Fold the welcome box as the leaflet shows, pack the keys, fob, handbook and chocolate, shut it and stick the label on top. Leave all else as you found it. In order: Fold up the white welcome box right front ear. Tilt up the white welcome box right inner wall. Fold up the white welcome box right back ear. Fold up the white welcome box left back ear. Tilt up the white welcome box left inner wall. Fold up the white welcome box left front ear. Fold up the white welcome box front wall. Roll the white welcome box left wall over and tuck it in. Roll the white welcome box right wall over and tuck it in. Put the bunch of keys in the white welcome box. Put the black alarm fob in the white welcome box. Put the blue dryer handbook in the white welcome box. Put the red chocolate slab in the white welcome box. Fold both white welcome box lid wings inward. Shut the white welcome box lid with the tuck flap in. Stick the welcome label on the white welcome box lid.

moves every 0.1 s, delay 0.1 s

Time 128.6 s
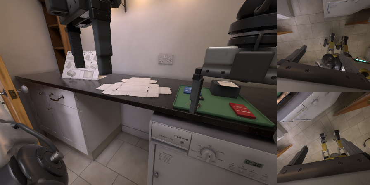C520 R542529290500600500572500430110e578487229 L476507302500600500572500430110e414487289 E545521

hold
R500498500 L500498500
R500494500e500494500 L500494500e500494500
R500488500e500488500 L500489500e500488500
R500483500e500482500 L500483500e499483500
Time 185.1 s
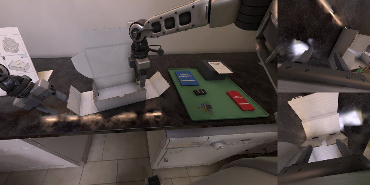C545 R500580350499600502533502406079e561503318 L420590317542589515580456541070e376527241 E485546

L528484516510505480500
L529490517511505480500
L534495519511505480500
L538497520510503481493
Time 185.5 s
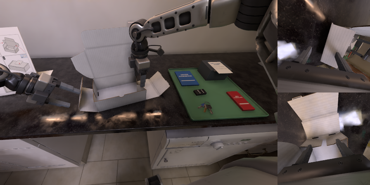C545 R500580350499600502533502406079e561503318 L432583323567571524566429526078e376532242 E485546

L540495519506502487500e508512517
L538492518502500495486e509500521
L532493515499500502500e510492523
L524497512497500507492e510489521
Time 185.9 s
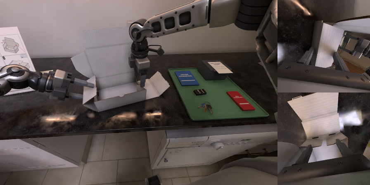C545 R500580350499600502533502406079e561503318 L448580330577558527555419518064e379536249 E485546

L515503509495500513500e511480522
L507506506493500519490
L503509505493500521500
L504509506493500521491
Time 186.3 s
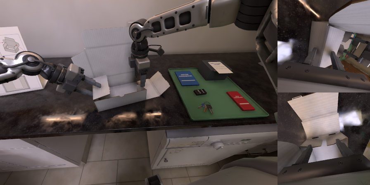C545 R501580350499600502533502406079e562503318 L453580332565573522569431523047e384528258 E485546

L501512507493500521500
L501512507494500520495
L499516508493500521500
L499518510494500522497
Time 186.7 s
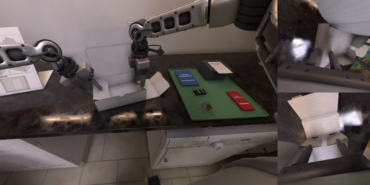C545 R500580350499600502533502406079e561503318 L452583333536593512588462530035e392519268 E485546

L498518510501498522500
L497519510510498520493e520483511
L496519509514498519500
L498518510515498518500
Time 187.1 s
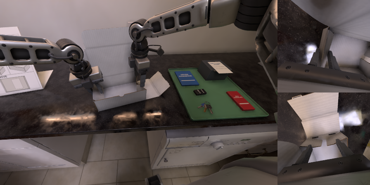C545 R500580350499600502533502406079e561503318 L451588336504598517595491531027e403511276 E485546

L495516512522498516500
L493512513528499512490
L493508509521500506490
L496506504509500502490e495506499
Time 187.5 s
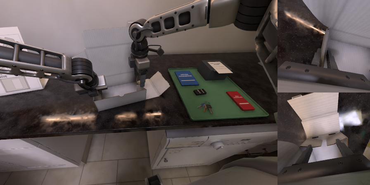C545 R500580350499600502533502406079e561503318 L449591339484589544595501532020e409505278 E485546

L495506502e491510498
L495505503e493510499
L496505503499499501495e496506500
L496505503
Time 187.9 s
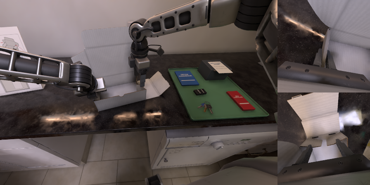C545 R500580350499600501533502406079e561503318 L447591339483584551595500532012e407507277 E485546

hold
L497505503
L497510503
L496516503
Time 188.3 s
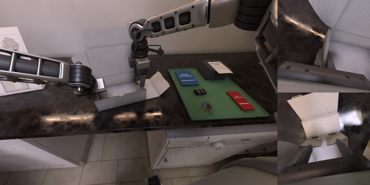C545 R500580350499600501533502406079e561503318 L447592339483584551595500532010e406507277 E485546

L496521503
L497524502e498517504
L497522502e497517503
hold
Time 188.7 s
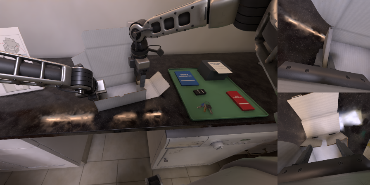C545 R500580351499600501533502406079e561503318 L447594339482584551595500532010e406510278 E485546

R503520499
hold
hold
R504499497e502493497
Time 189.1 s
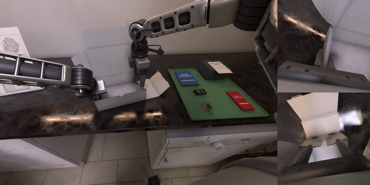C545 R500580350499600501533502406078e561503318 L447594339483585550595500532010e405511278 E485546

R507480494499500499464
R518476497501496500500
R530484501501490502460 L496517503501500500500
R537494504501480504463
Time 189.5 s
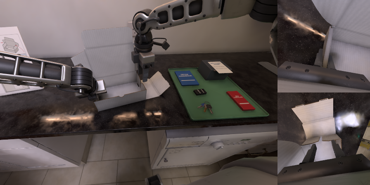C545 R506573348499600501537501407040e565499315 L447594339483585550595500532010e405510277 E485546

R536496505501470505500
R535497505502465506500
R535500507502465507500e540513485
R535506510502465507500e534515486
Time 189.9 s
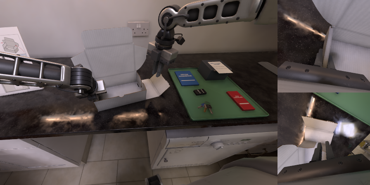C545 R520570349492600502568507427013e584502311 L447594338483585550595500532010e405511277 E485546

R534510513502464506500
R532514515502464506500
R529517517503464506500
R528520518503464506500
